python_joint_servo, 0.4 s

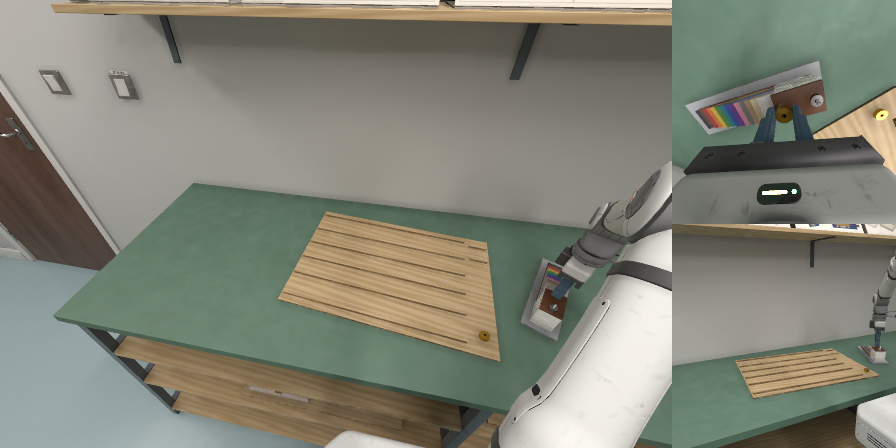R joints 32 37 92 0 51 99, 556 -303 96, 0 0 -100, -76 65 0, 24. Torso joints 507. Base. Camera 7 166 698, 75 15 -65, 19 -98 0
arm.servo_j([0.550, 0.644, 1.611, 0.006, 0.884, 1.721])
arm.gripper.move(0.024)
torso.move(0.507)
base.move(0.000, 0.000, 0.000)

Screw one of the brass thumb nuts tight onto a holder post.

arm.servo_j([0.549, 0.643, 1.612, 0.001, 0.883, 2.565])
arm.gripper.move(0.012)
